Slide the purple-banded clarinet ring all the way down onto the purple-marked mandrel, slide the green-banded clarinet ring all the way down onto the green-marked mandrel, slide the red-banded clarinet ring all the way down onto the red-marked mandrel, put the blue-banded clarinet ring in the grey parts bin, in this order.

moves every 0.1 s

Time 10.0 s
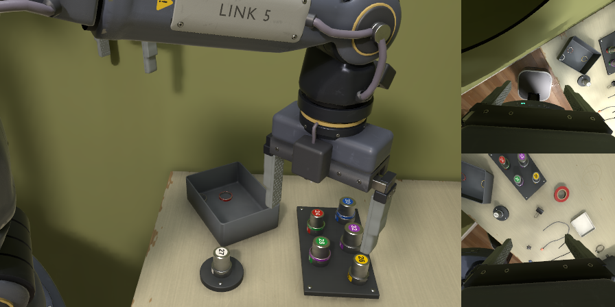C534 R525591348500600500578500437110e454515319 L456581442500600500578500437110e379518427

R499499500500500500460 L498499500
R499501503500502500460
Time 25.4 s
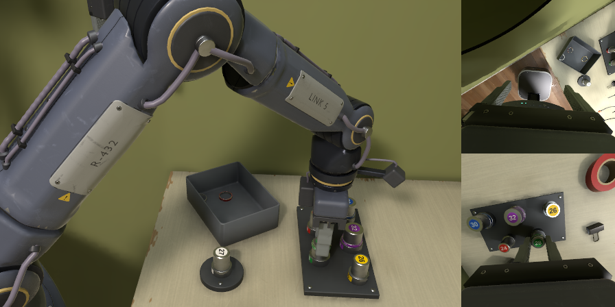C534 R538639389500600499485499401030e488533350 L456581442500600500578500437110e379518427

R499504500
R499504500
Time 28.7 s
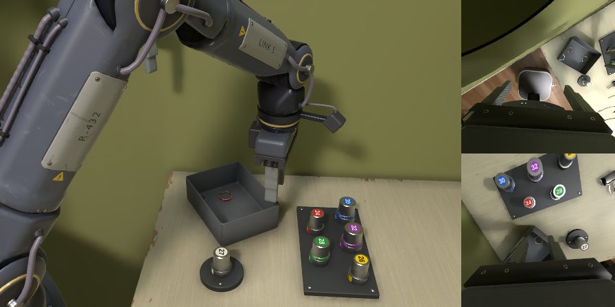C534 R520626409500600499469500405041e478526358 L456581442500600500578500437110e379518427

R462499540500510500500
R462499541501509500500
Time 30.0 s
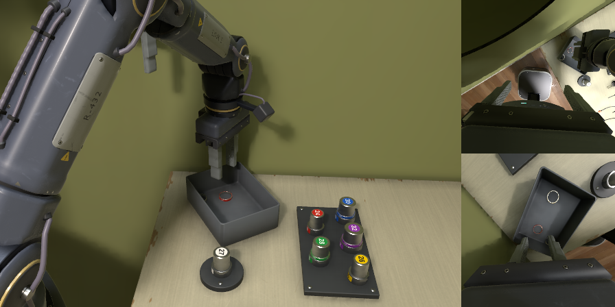C534 R498633433500600500446500416041e471529374 L456581442500600500578500437110e379518427

R502514498
R501520499
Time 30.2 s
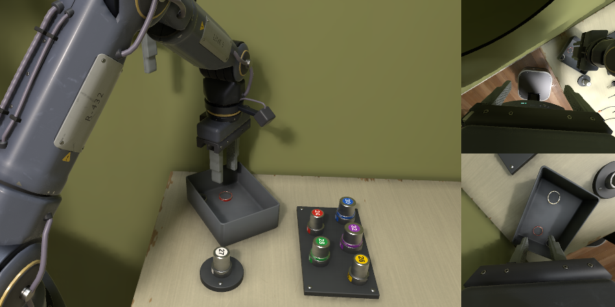C534 R498635433500600500446500416041e472530376 L456581442500600500578500437110e379518427

R500524499e509511509
R500524500
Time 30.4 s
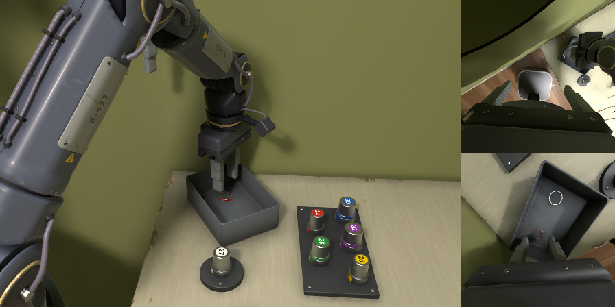C534 R499641433500600500446500416041e473533377 L456581442500600500578500437110e379518427

R500521499
R499516499
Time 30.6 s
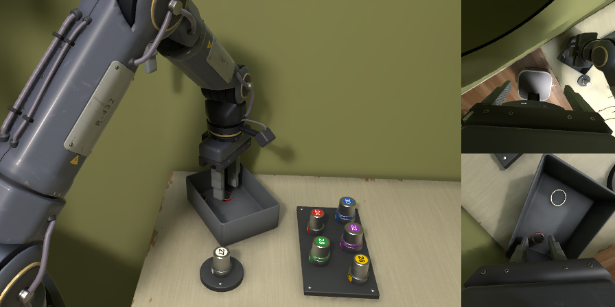C534 R499645433500600500446500416041e475535379 L456581442500600500578500437110e379518427

R499509499
hold
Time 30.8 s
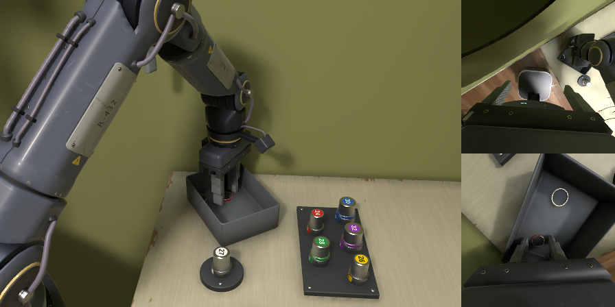C534 R499648433500600500446500416041e475536380 L456581442500600500578500437110e379518427

hold
R499499500500500500460
hold
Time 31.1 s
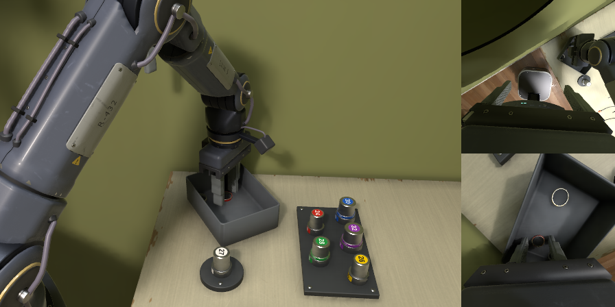C534 R499648433500600500446500416041e475536380 L456581442500600500578500437110e379518427

hold
hold
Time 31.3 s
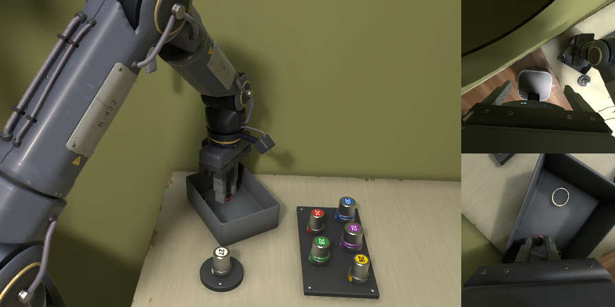C534 R499648433500600500446500416026e475536381 L456581442500600500578500437110e379518427

R499499499
hold
hold
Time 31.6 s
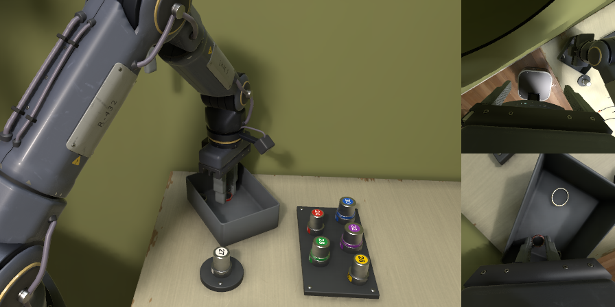C534 R499648433500600500446500416026e475536380 L456581442500600500578500437110e379518427

R499495500
R499489500
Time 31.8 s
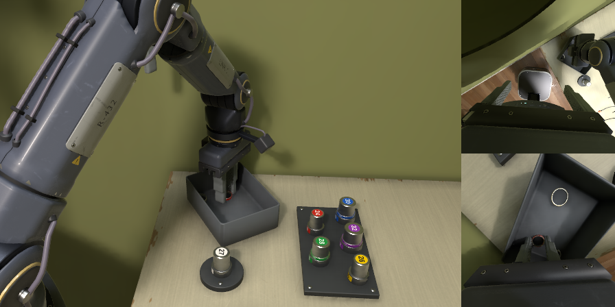C534 R499648433500600500446500416026e475536380 L456581442500600500578500437110e379518427

R499481500
R500473499
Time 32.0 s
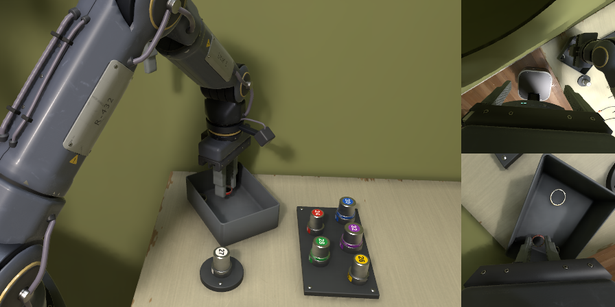C534 R499643433500600500446500416026e474534379 L456581442500600500578500437110e379518427

R500468499
R500467499
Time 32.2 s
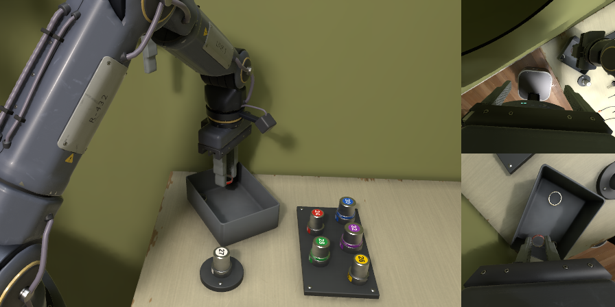C534 R499636433500600500446500416026e473531376 L456581442500600500578500437110e379518427

R508468494
R521471486
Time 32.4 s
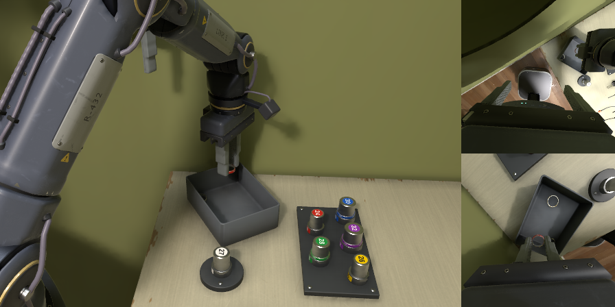C534 R501629431500600500446500416026e472529373 L456581442500600500578500437110e379518427

R533479478
R541491473
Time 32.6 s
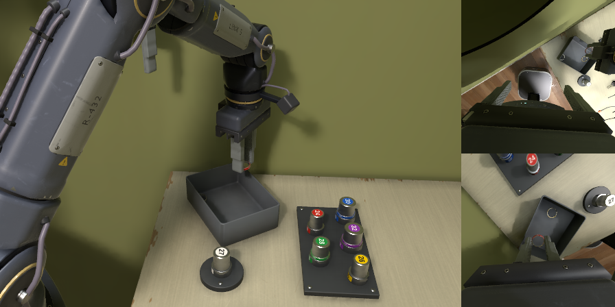C534 R509626426500600500446500416026e474527369 L456581442500600500578500437110e379518427

R544498470
R546499469
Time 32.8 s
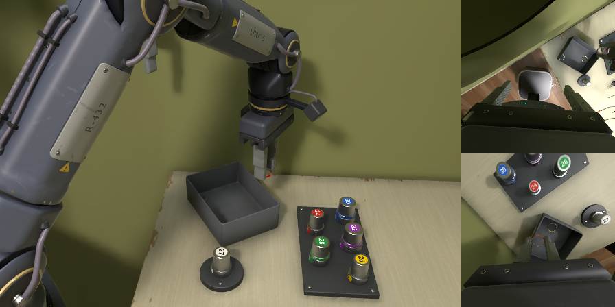C534 R516626422500600500446500416026e477528366 L456581442500600500578500437110e379518427

R544500470
R544501471
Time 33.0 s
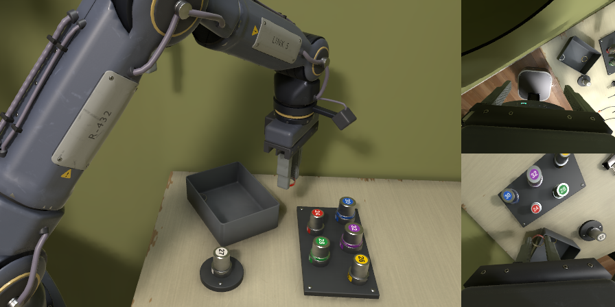C534 R528626414500600500446500416026e480530363 L456581442500600500578500437110e379518427

R537508476
R528517481
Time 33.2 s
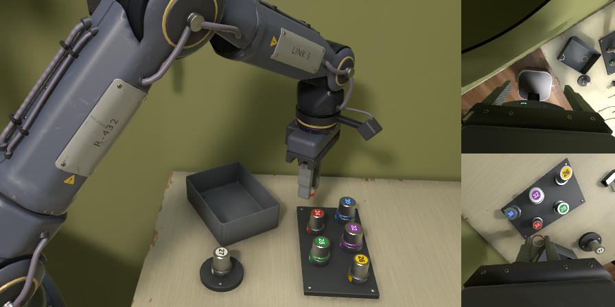C534 R536628409500600500446500416026e484532362 L456581442500600500578500437110e379518427

R517521488
R507518495
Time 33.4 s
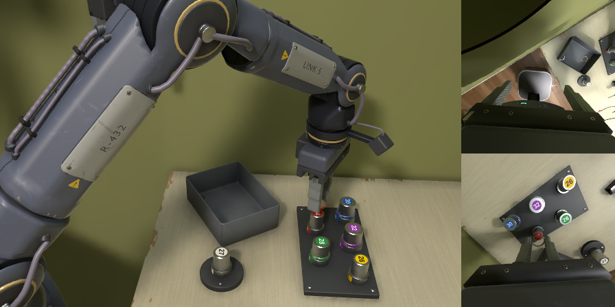C534 R539633407500600500446500416026e487535362 L456581442500600500578500437110e379518427

R501511498
hold
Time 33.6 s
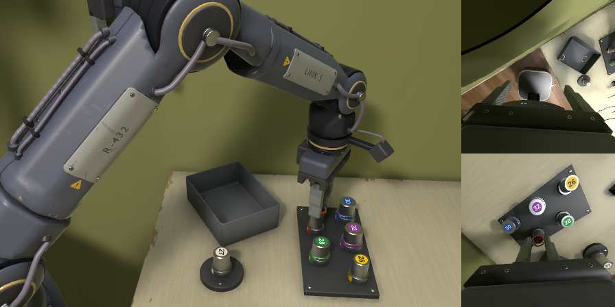C534 R539635406500600500446500416026e488536363 L456581442500600500578500437110e379518427

hold
hold
hold
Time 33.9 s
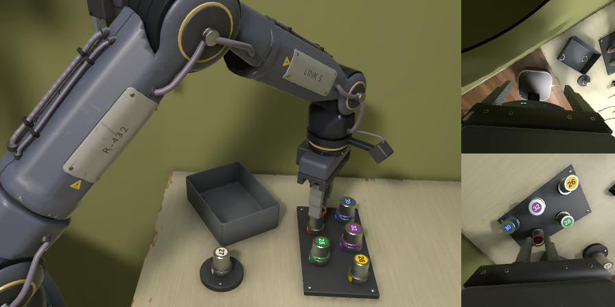C534 R539635406500600500446500416026e488536363 L456581442500600500578500437110e379518427

R498501501
R498502501
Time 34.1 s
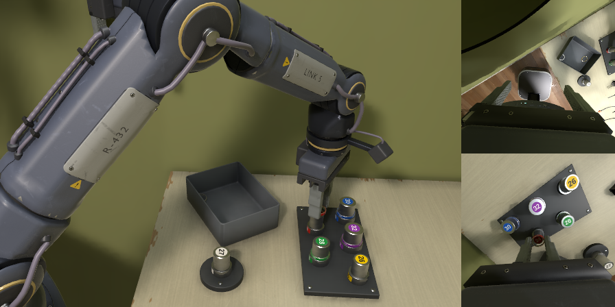C534 R539635406500600500446500416026e488536363 L456581442500600500578500437110e379518427

R498504501
R499504500
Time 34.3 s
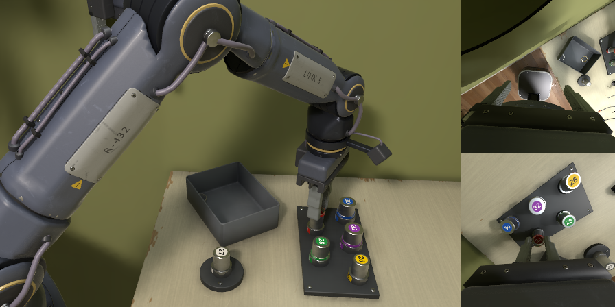C534 R539636407500600500446500416026e488536363 L456581442500600500578500437110e379518427

R499504499
R499505500
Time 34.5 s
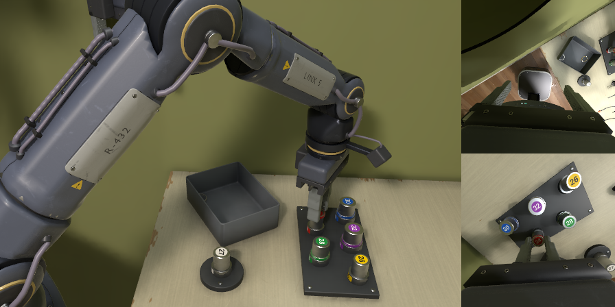C534 R539637407500600500446500416026e488537363 L456581442500600500578500437110e379518427

R499505500
R499504500
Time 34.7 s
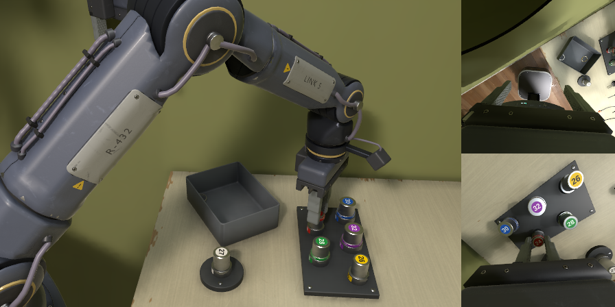C534 R539639407500600500446500416026e489537364 L456581442500600500578500437110e379518427

R499504500
R499505500
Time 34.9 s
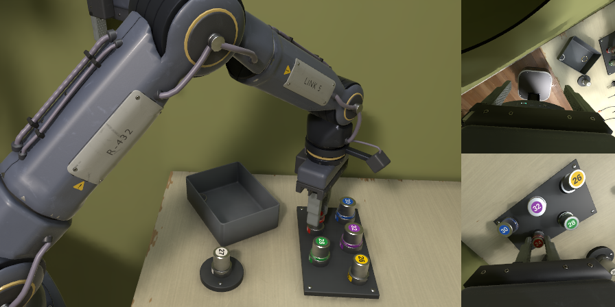C534 R539640407500600500446500416026e489538364 L456581442500600500578500437110e379518427

R499505500
R499504500
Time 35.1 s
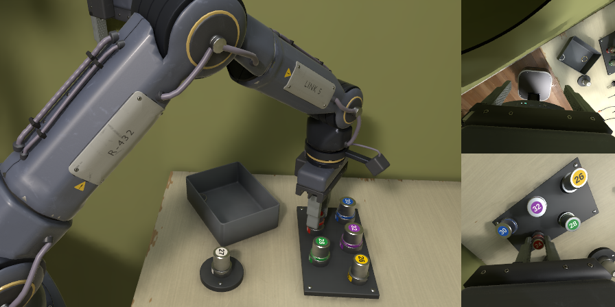C534 R539641407500600500446500416026e489538364 L456581442500600500578500437110e379518427

R499504500
R499505500
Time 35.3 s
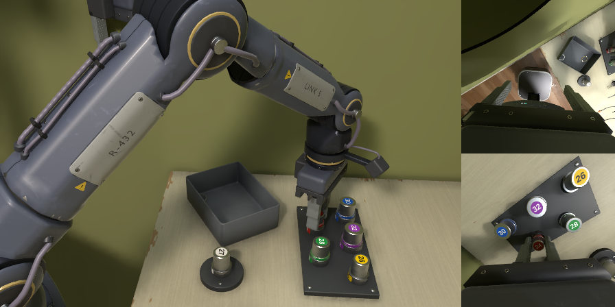C534 R539642407500600500446500416026e490539365 L456581442500600500578500437110e379518427

R499505500
R499504500
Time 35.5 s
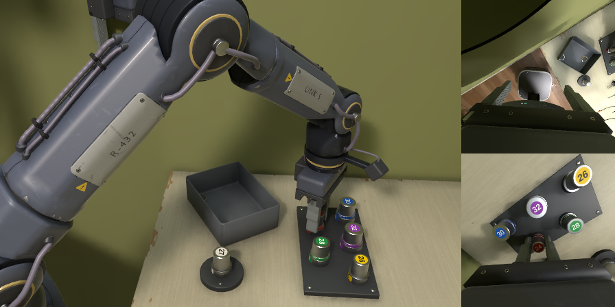C534 R539643407500600500446500416026e490539365 L456581442500600500578500437110e379518427

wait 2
R499499500
hold
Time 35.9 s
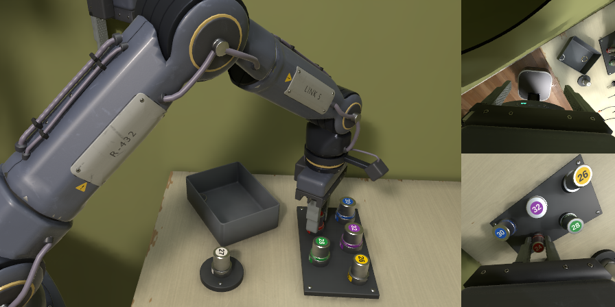C534 R539643407500600500446500416026e490539365 L456581442500600500578500437110e379518427

hold
hold
R499499500500500500524
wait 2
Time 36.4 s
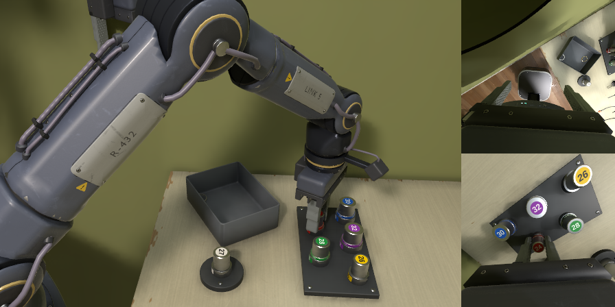C534 R539643407500600500446499416026e490539365 L456581442500600500578500437110e379518427

hold
hold
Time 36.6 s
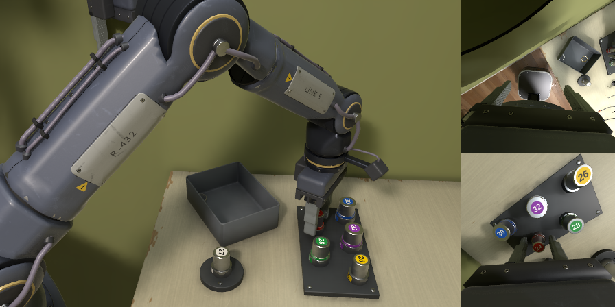C534 R539643407500600500446500416050e490539365 L456581442500600500578500437110e379518427

hold
hold
R499494499
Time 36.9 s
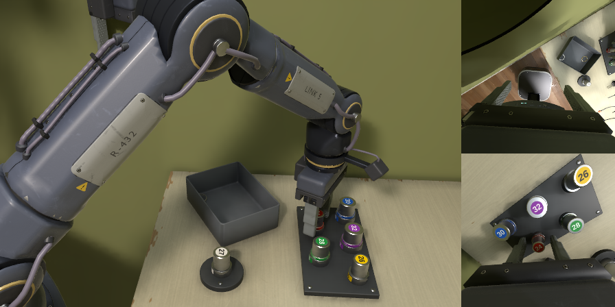C534 R539643407500600500446500416050e490539365 L456581442500600500578500437110e379518427

R499488499
R499479500
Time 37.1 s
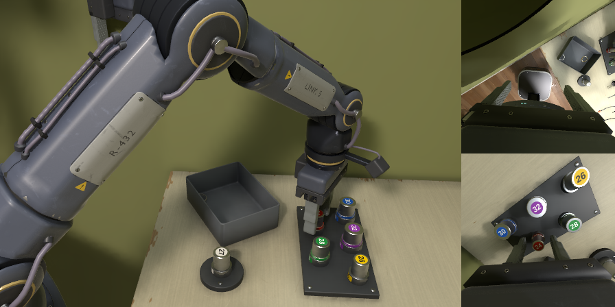C534 R539641407500600500446500416050e489538364 L456581442500600500578500437110e379518427

R500472501
R511473507
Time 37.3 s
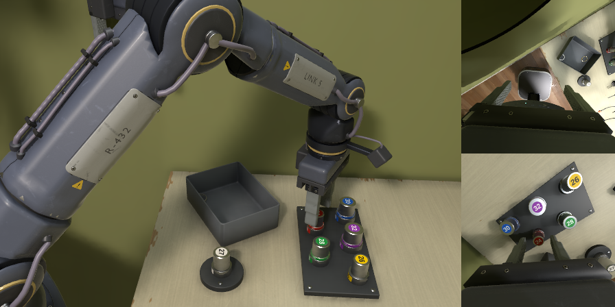C534 R539636407500600500446500416050e488536363 L456581442500600500578500437110e379518427

R523479513
R531489517
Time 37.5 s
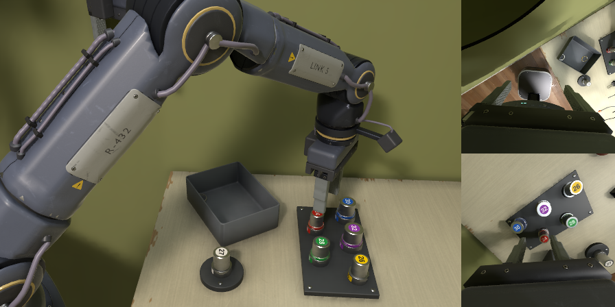C534 R543632409500600500446500416050e489538365 L456581442500600500578500437110e379518427

R530498517
R522505512
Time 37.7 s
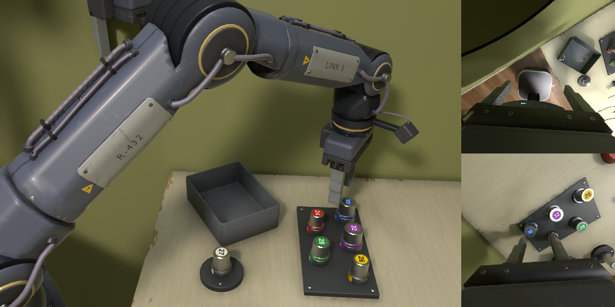C534 R551630413499600499446499416050e493544368 L456581442500600500578500437110e379518427

R511510507
R503507503
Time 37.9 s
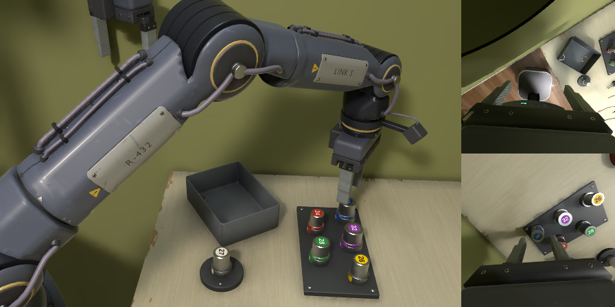C534 R554633415499600499446499416050e495548370 L456581442500600500578500437110e379518427

R500502501
hold
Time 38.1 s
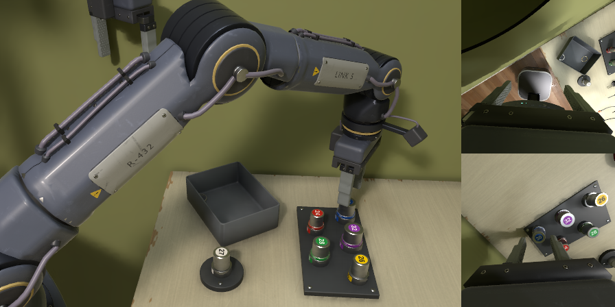C534 R554633415500600500446499416050e495549371 L456581442500600500578500437110e379518427

hold
R498502499
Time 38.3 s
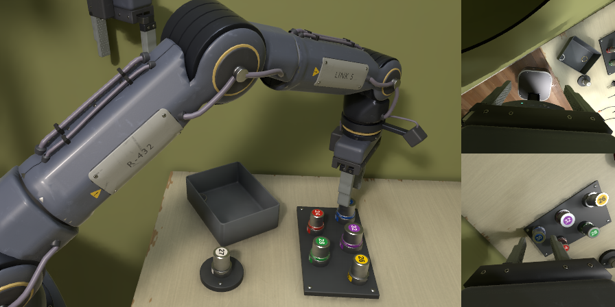C534 R554634415500600500446500416050e495549371 L456581442500600500578500437110e379518427

R498506498
R498510498
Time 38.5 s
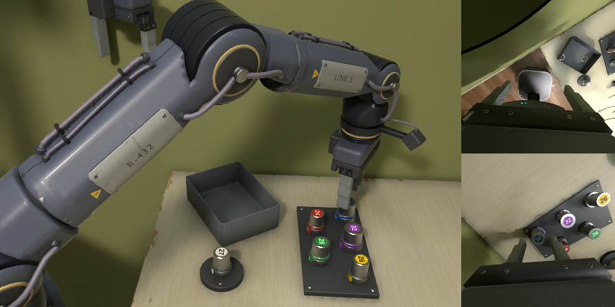C534 R554635415500600500446500416050e495549371 L456581442500600500578500437110e379518427

R498513499
R499514500
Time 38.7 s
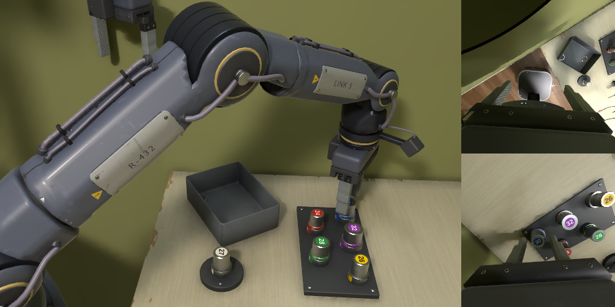C534 R554638415500600500446500416050e496550371 L456581442500600500578500437110e379518427

R499514499
R498512499
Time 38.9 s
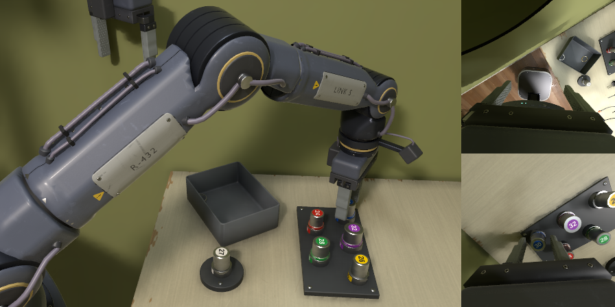C534 R554642414500600500446499416050e496551371 L456581442500600500578500437110e379518427

R498509500
R499503500
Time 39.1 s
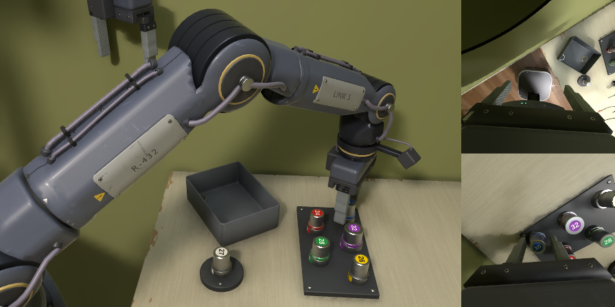C534 R554643414500600500446499416050e497552372 L456581442500600500578500437110e379518427

hold
hold
hold
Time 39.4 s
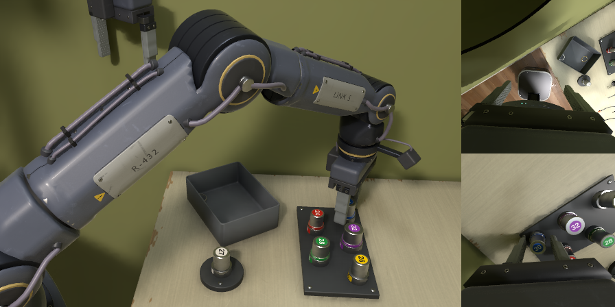C534 R554643414500600500446500416050e497552372 L456581442500600500578500437110e379518427

R499499500500500500460
R499499500500500500460
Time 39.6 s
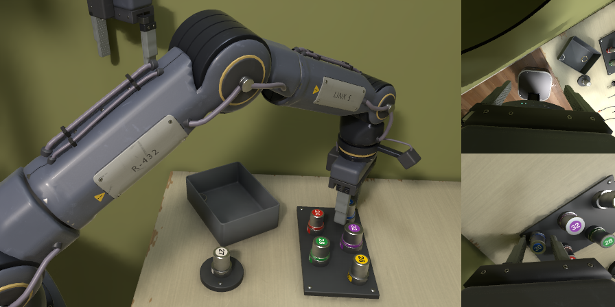C534 R554643415500600500446499416047e497552372 L456581442500600500578500437110e379518427

R499499500500500500460
R499499499500500500460
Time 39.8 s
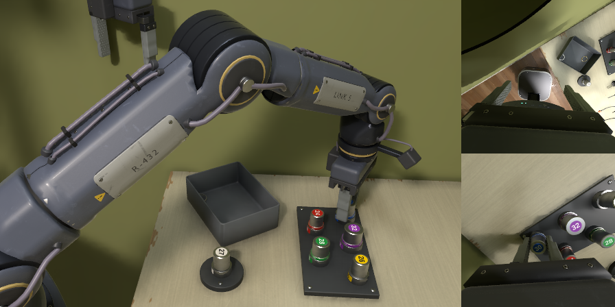C534 R554643415500600500446499416032e497552372 L456581442500600500578500437110e379518427

hold
hold
R499498500
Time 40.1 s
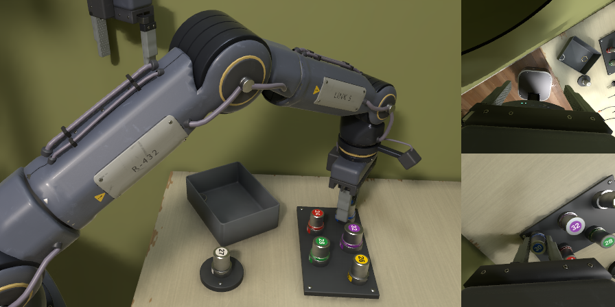C534 R554643414499600500446499416032e497552372 L456581442500600500578500437110e379518427

R498493500
R498488500
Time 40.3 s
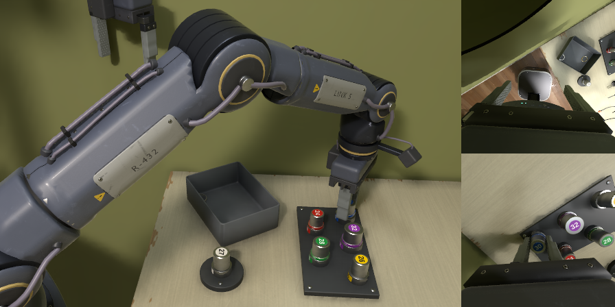C534 R554643415499600500446499416032e497552372 L456581442500600500578500437110e379518427

R499483499
R499480500
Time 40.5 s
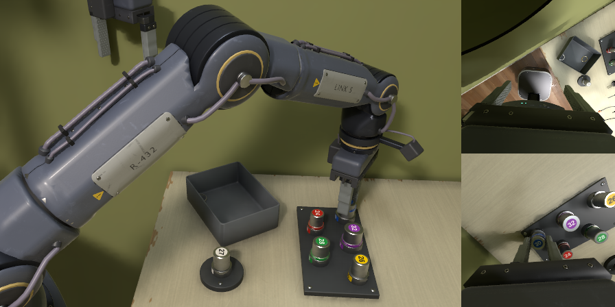C534 R554640414499600500446499416032e496550371 L456581442500600500578500437110e379518427

R498478500
R496477500
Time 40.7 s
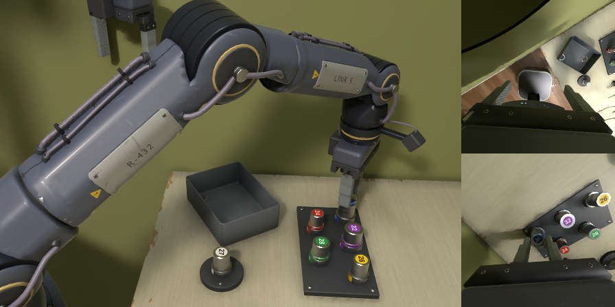C534 R554635414499600500446499416032e495549371 L456581442500600500578500437110e379518427

R489475501
R478475503
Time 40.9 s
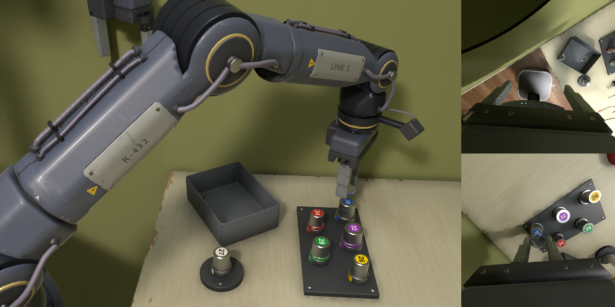C534 R552630415500600500446500416032e493546370 L456581442500600500578500437110e379518427

R464482505
R454491506
